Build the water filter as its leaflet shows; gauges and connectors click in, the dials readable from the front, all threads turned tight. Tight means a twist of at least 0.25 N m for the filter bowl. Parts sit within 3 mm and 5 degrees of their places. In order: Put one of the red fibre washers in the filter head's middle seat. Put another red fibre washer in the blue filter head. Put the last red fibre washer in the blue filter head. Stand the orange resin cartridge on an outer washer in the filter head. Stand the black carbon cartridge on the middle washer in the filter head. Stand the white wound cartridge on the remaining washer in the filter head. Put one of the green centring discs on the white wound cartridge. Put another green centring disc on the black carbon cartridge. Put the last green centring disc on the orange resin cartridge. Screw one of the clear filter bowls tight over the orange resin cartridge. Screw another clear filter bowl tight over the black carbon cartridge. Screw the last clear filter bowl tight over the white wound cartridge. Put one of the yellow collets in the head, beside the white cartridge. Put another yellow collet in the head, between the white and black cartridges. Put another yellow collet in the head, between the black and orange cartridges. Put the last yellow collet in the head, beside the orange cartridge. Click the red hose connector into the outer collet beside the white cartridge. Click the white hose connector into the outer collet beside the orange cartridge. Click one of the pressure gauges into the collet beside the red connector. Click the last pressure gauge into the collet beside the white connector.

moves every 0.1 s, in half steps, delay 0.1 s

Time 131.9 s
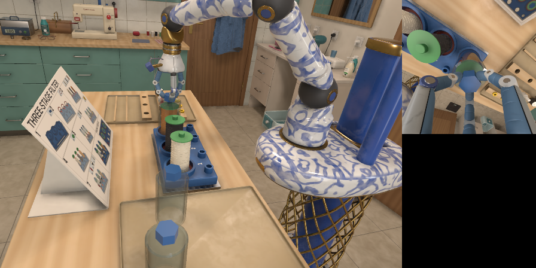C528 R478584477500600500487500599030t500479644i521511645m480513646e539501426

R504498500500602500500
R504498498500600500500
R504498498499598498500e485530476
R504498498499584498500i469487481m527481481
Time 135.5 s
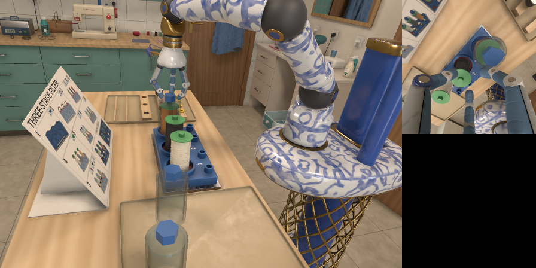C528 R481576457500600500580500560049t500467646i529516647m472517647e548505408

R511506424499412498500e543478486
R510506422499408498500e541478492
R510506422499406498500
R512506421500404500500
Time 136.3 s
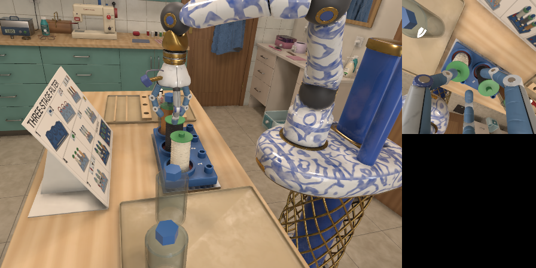C528 R485579423500600501454499589050t500467647i529516647m472516647e563496407

R510506422500408500500
R510506422499410498500
R510506422497416499500
R510504422497420499500e506502494
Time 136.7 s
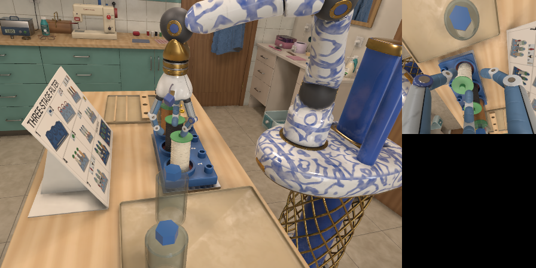C528 R487580406500600501408500539050t500467647i529516647m472516647e566494408

R512504421498424501500
R511508419500432500500
R509510425500440500500
R507520446497458499500
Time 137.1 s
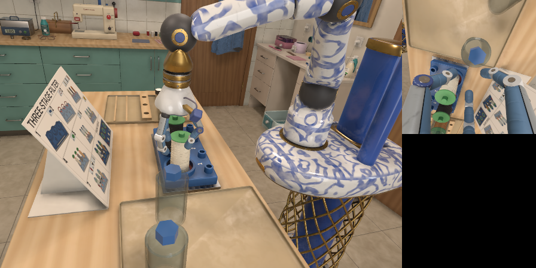C528 R490582389500600501401500486050t500467647i529516647m472516647e566496405

R505528468497476499500
R503520485498488501500
hold
R500500500
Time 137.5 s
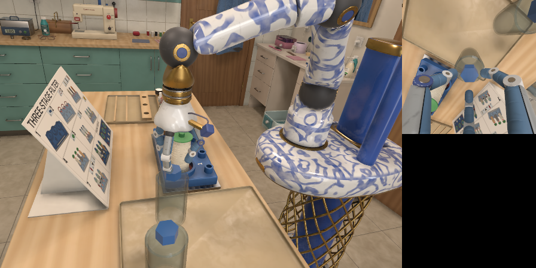C528 R491586382500600500405500469050t500467647i529516647m472516647e565498404

hold
R500502500
R498512501
R496524502
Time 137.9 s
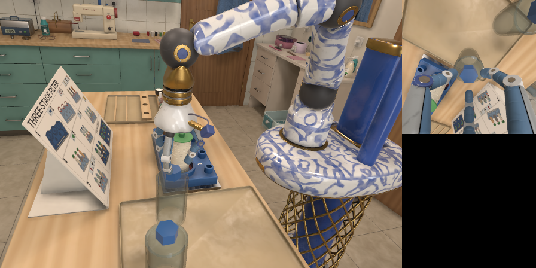C528 R491587382499600500405500469050t500467647i529516647m472516647e565498403

R496532502
R499534503
R501520502
R500508500
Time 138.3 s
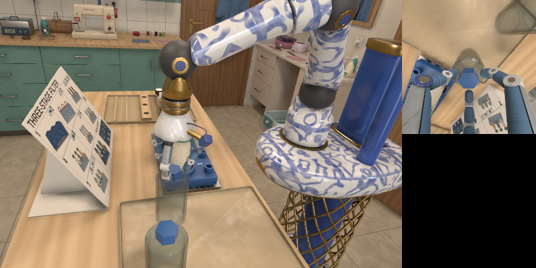C528 R490593383500600500405500470050t500467647i529516647m472516647e563500402

R500500500
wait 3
Rt500506500i495497500m505497500
Rt500511500i490494500m510494500
Rt500507498i491495497m508495497
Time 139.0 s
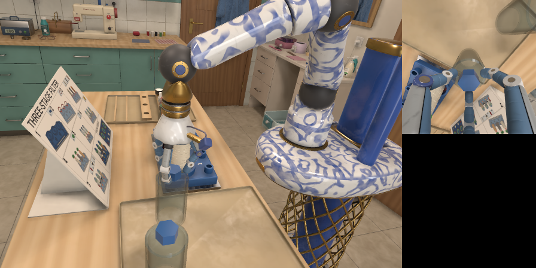C528 R490594383499600500405500470044t500470647i527515647m474515647e563500402

Rt500501500i498499500m501499500
Rt500503499i496498499m504498499
Rt500514495i484491493m516491493
Rt500524489i472484483m528484483
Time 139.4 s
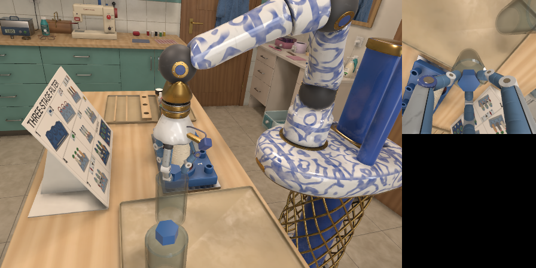C528 R490594383499600500405500470032t500476646i521512646m479512646e563500402

Rt500526486i468482478m532482478
R500488500i469482479m531482479
R500472500t500525487e507496501
R499448507500490500500
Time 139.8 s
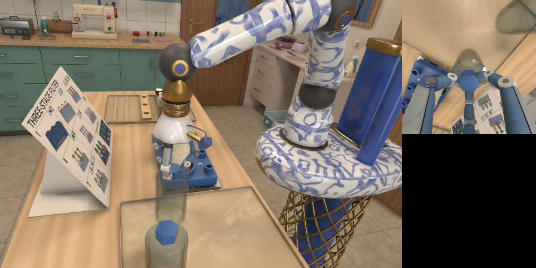C528 R490591382500600500405500469030t500477645i520512646m480512646e564499402

R500424516500470500500
R498412530500450500500
R496412548502434499500
R496414556502424499500
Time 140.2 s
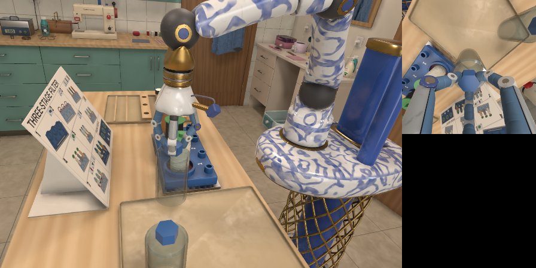C528 R490574389499600500421499439030t500477645i520512646m480512646e566492412

R496416559502416499500
R496416559502408499500e504474550
R496418559502404499500e504478546
R496428568502400499500
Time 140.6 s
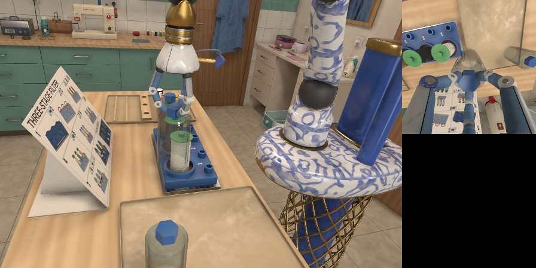C528 R489556401499600500475500403030t500477645i520512646m480512646e568485423

R494446582502398499500
R493464592502400499500
R494480599502400499500
R492490600502406499500
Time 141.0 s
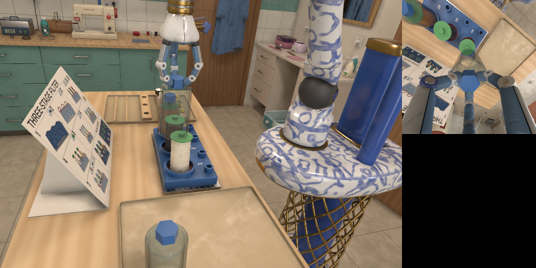C528 R487548420499600500548500412030t500477645i520512646m480512646e568482435

R493492601502412499500
R493494601502416499500
R493496597500426500500
R493504581500440500500
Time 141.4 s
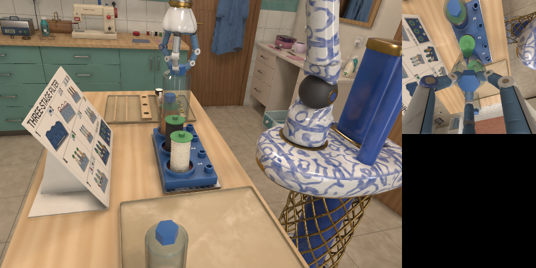C528 R486547442500600499590500456029t500477645i520512646m480512646e568481442

R495516555502460499500
R499520528503480501500
R501510511501492502500
hold
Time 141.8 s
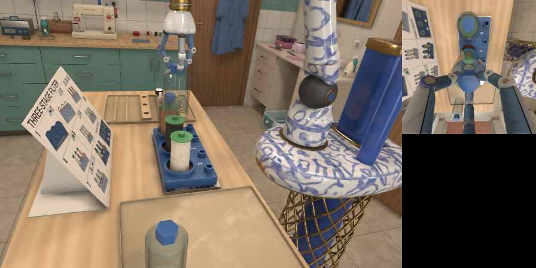C528 R485550450500600500597500474029t500477645i520512646m480512646e567481444

R500498500
hold
hold
R502510499
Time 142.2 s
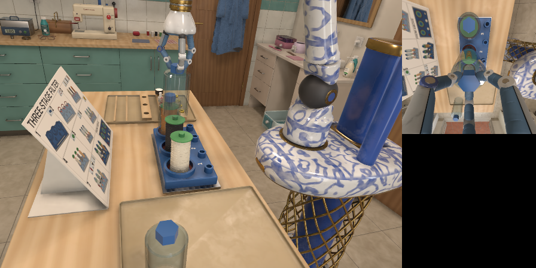C528 R485550450500600500597500474029t500477645i520512646m480512646e567481444

R502522499
R500526500
R501528502e494504489
R500530500e494504489
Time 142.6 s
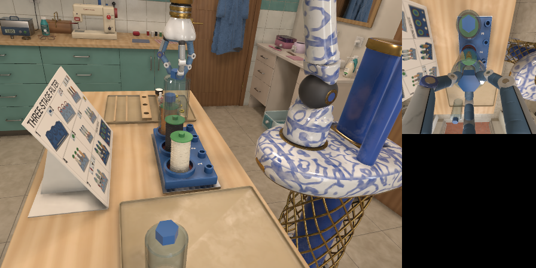C528 R485556450500600500597500474029t500477645i520512646m480512646e566481443

R500534500
R498548501
R498562501
R500568500
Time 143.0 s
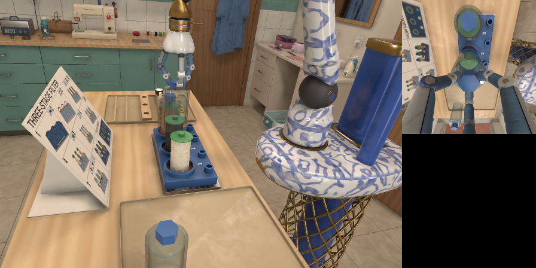C528 R485567450500600500597500474029t500477645i520512646m480512646e564482442

R500566500e481506503
R500556500e483506507
R500540500e487504505
R502520499
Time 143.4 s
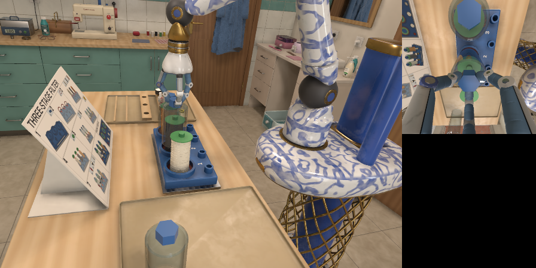C528 R485579450500600500597500474029t500477645i520512646m480512646e560484442

hold
hold
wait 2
R501500502
R502502504
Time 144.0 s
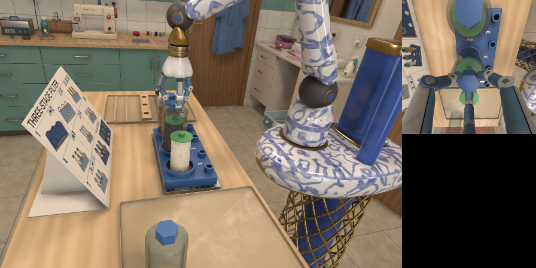C528 R485580450500600500597500474029t500477645i520512646m480512646e560483442

R501506502
R500508500
R500508500
R500508500
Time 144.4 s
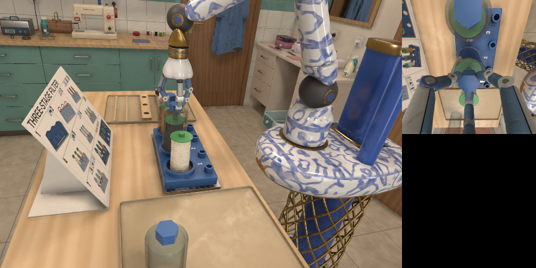C528 R485582450500600500597500474029t500477645i520512646m480512646e559484442

R500506500
R500498500
R502498499
hold
hold
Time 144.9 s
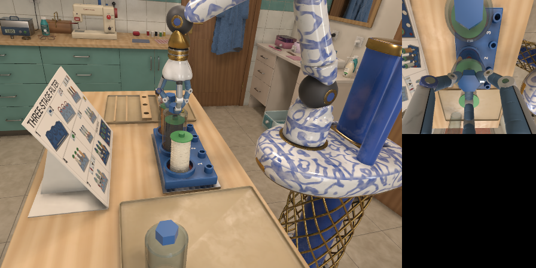C528 R485582450500600500597500474029t500477646i520511646m480511645e559484442

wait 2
R502498499500546500500
R502500499500592500500
R502500499500610500500
R502500499500612500500
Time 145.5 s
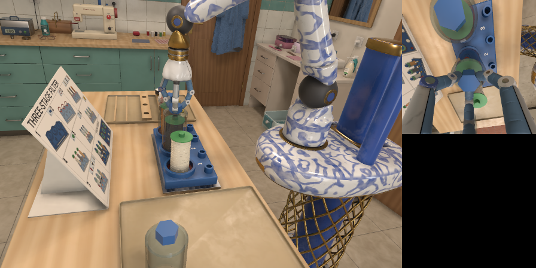C528 R485582450500600500577500436029t500477646i520511646m480512645e559484440

R502500499500614500500
R502500499498612501500
R502500499497612499500e498506476
R502500499499612498500
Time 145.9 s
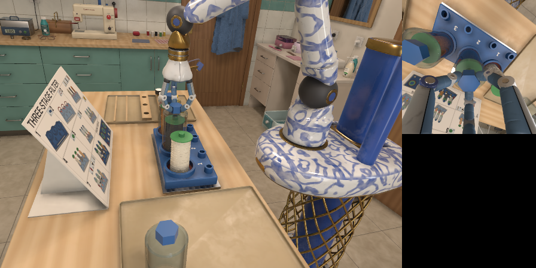C528 R485582450499600500504500400029t500477646i520511646m480512646e558485436

R502500499500612500500
R502500499500612500500
R502500499500614500500e496512468
R502500499499614498500
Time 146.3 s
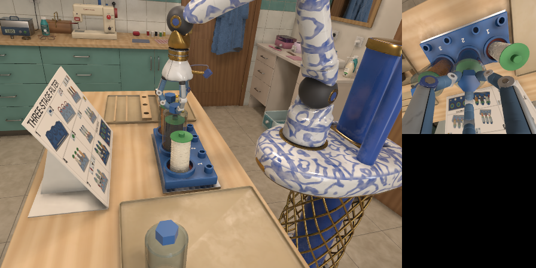C528 R485582450500600500429500430029t500477646i520511646m480512646e558487431

R502500499500612500500
R502500499500610500500e496516463
R502500499500612500500t500524488i469483479
R502500499500612500500
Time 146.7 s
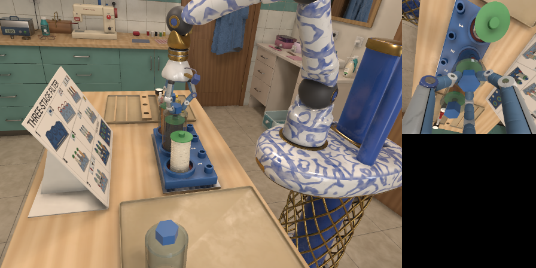C528 R485582450499600500400499505029t500477645i520511646m480512646e557490423

R502500499500612500500e492522459
R502500499500612500500
R502500499500612500500e491530457
R504500498499610498500
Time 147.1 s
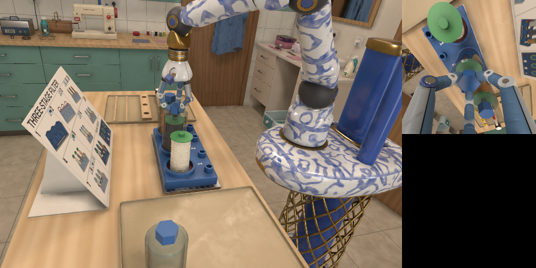C528 R485582450499600500437499578029t500478645i520512646m480512646e555496415

R502500499499612498500
R502500499500610500500e487536459
R504500498500612500500
R504500498500614500500
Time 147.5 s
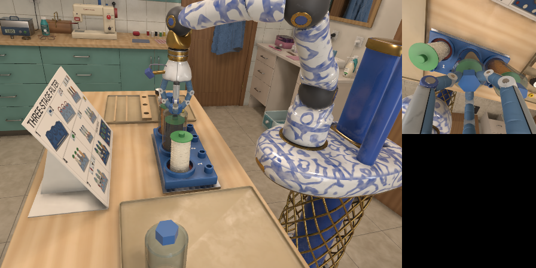C528 R485582450499600500514500599029t500478646i520511646m481513645e552503406

R504500498499614498500m529480480e485542467
R504500498499612498500
R502500499499610498500i467484479
R504500498500604500500e485540476
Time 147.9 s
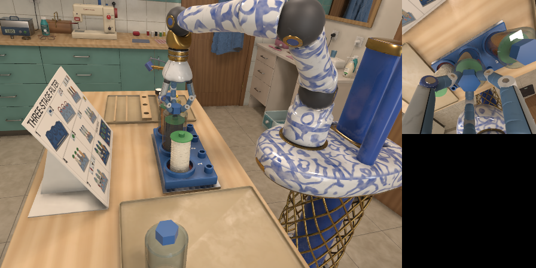C528 R485583450499600500583501556029t500477646i521511646m481512645e549511400

R504500498500568500500
hold
hold
hold
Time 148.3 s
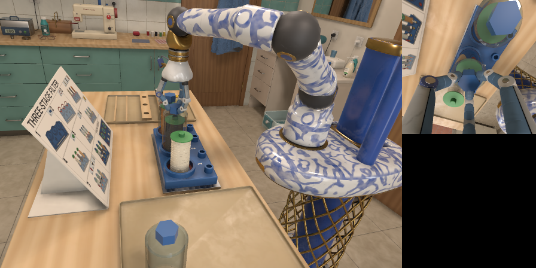C528 R485583451499600500598501519029t500477646i520511646m481512645e548515398

R502498499500500500500
hold
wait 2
R502500499499496498500t500515493i479490489m518488490
R504502498499494498500t500503499i496498499m503498499
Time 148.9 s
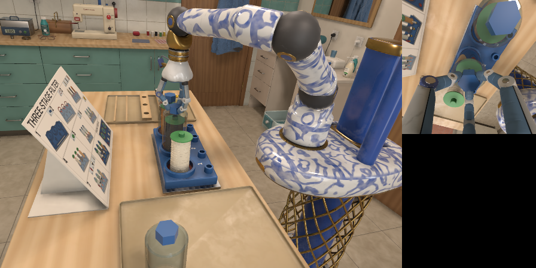C528 R485583451499600500598501519030t500477646i520511646m481512646e548515398

R504502498499490498500t500499500i501500500m499500500
R504502498499486498500t500499500i501501500m499501500
R502502499499476498500t500499500i501501500m499501500
R502502499500460500500t500499500i501501500m498502500
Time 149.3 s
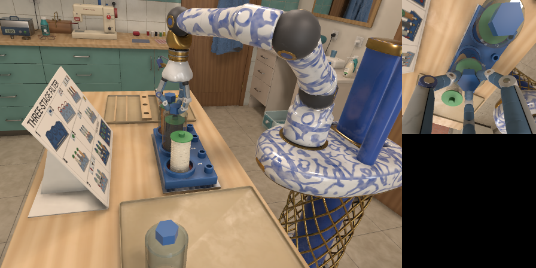C528 R485583450500600500597500526034t500474646i523512646m479512646e548514399

R500500500500432500500t500493500i506504500m493504500
R500500500500410500500t500491500i508505500e510470519
R500500500500398500500t500492500i508504500m494503501
R500500500501396502500t500498500i503502500
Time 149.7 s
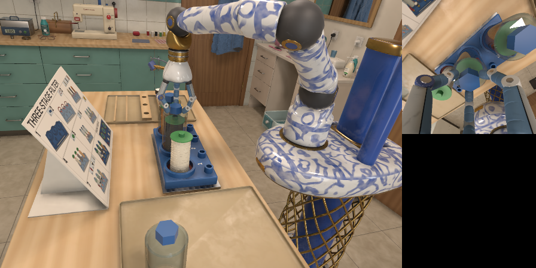C528 R485583450500600500570500572049t500466647i528516646m473516646e550507403

R501498502501396502500e512466527
R501498502500396500500i499499500
R500500500500396500500i499499500
R500500500500396500500e512468535
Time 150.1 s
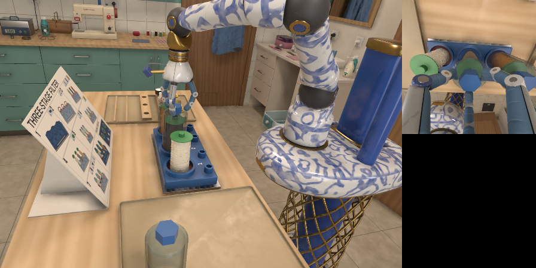C528 R486583450500600500499500600052t500466647i530517647m471516647e553500410

R500498500500396500500
R498498501500398500500
R498498501498396501500e508474536
R501498502498396501500
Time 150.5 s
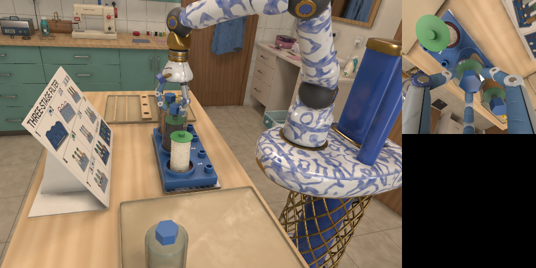C528 R485583450500600500429500571052t500466647i530517647m471516647e555494418

R502500499500398500500
R500500500501398502500
R500498500500398500500e505484531
R500498500500396500500
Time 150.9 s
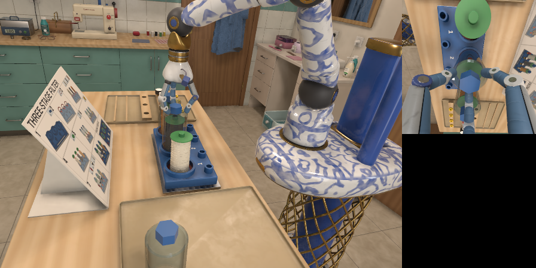C528 R485583450499600500400499501052t500466647i530517646m471517647e557489426

R500500500500396500500
R500500500500398500500
R500498500500398500500e502492521
R500498500500396500500
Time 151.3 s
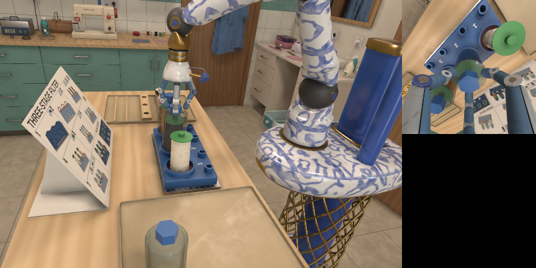C528 R486583450500600499428500431052t500466647i530517646m471517647e558487432

R500500500500396500500
R498500501501398502500
R498498501501398502500
R500498500500396500500
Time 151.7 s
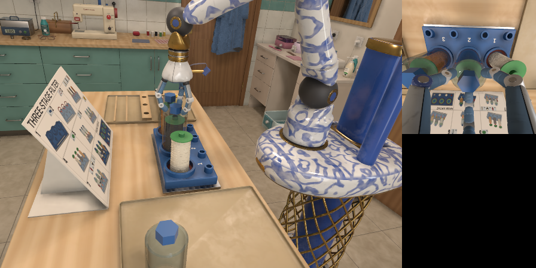C528 R485583450500600500496500400052t500466647i530517646m471517647e558485437

R500500500500396500500e500496513
R500500500500404500500
R502500499500440500500
R501498502500478500500
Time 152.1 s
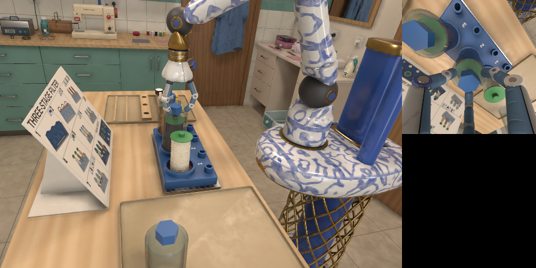C528 R485583450500600500563500422052t500466647i530517646m471517647e558484440

hold
hold
Rt500503500i498499500m503498500
R500500500t500508500i493496500m508496500
